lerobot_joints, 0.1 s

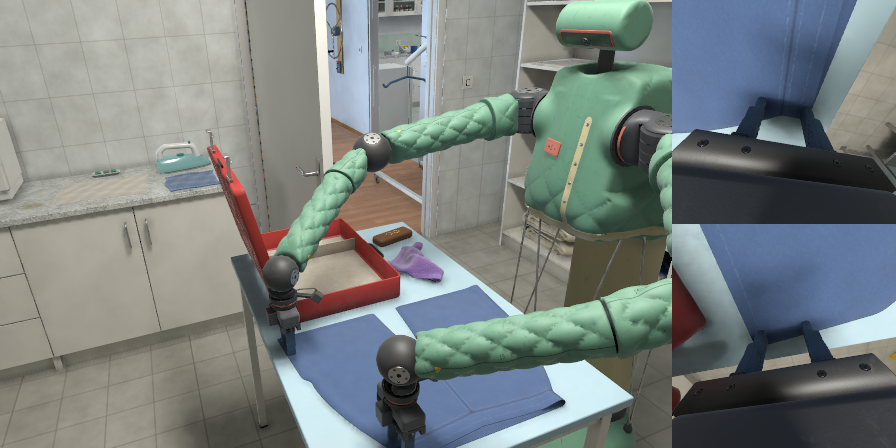R joints 85 8 -112 50 -79 68 -139, 996 1 16, 0 0 -100, 0 100 0, 49. L joints 78 48 -97 79 85 -72 33, 882 394 17, 0 0 -100, 0 100 0, 49. Torso joints 725. Base. Camera 1218 1010 808, -31 -86 -41, -93 36 -4
{"right_j1.pos": 84.5, "right_j2.pos": 7.9, "right_j3.pos": -112.3, "right_j4.pos": 49.9, "right_j5.pos": -79.0, "right_j6.pos": 68.3, "right_j7.pos": -139.0, "right_grip.pos": 45, "left_j1.pos": 78.1, "left_j2.pos": 47.9, "left_j3.pos": -97.5, "left_j4.pos": 79.5, "left_j5.pos": 84.6, "left_j6.pos": -72.1, "left_j7.pos": 32.8, "left_grip.pos": 45, "t1.pos": 725.3, "forward.pos": 0.0, "left.pos": 0.0, "turn_left.pos": 0.0}

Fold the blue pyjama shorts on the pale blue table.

{"right_j1.pos": 84.3, "right_j2.pos": 7.8, "right_j3.pos": -112.3, "right_j4.pos": 49.6, "right_j5.pos": -79.1, "right_j6.pos": 68.2, "right_j7.pos": -139.1, "right_grip.pos": 45, "left_j1.pos": 77.8, "left_j2.pos": 47.8, "left_j3.pos": -97.5, "left_j4.pos": 79.3, "left_j5.pos": 84.5, "left_j6.pos": -71.8, "left_j7.pos": 32.7, "left_grip.pos": 45, "t1.pos": 725.3, "forward.pos": 0.0, "left.pos": 0.0, "turn_left.pos": 0.0}
